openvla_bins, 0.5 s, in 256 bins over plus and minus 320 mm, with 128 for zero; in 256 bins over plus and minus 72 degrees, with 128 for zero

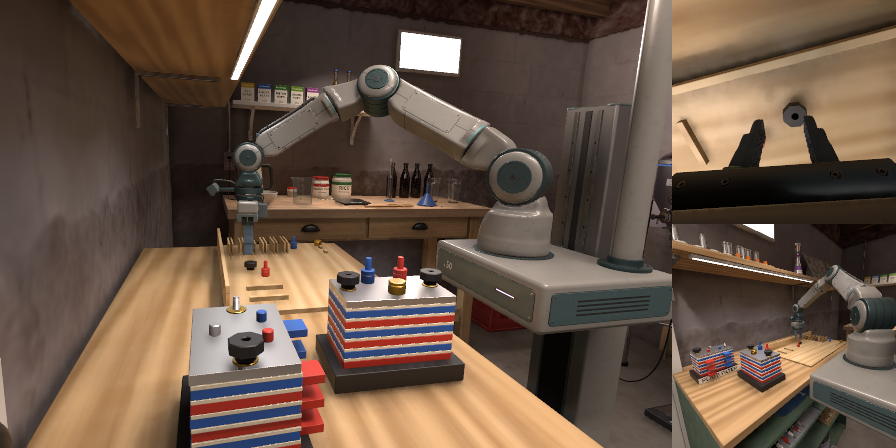R -219 59 1069, -4 99 16, -14 -17 98, 42. Base. Camera 1180, 4 -98 -17

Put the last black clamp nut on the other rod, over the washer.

126 130 133 128 128 128 98 128 128 128
